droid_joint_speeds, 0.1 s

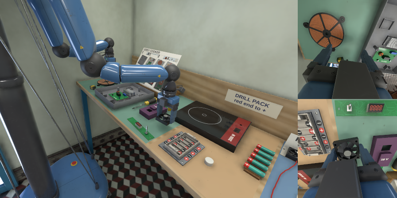R joints 34 10 82 0 -92 140, 431 -453 915, 1 0 -100, -11 99 -1, 69. L joints -1 6 99 0 -105 1, 471 210 973, 0 0 -100, 1 -100 0, 94. Torso joints 845. Base. Camera -45 -841 1295, 61 67 -43, 76 -65 7

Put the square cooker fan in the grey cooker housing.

[-0.30, -0.06, 0.53, 0.00, -0.45, -0.25, 0.30, 0.00, 0.01, -0.02, 0.00, 0.00, 0.00, 0.00, 0.000, 0.000, 0.000, 0.00]
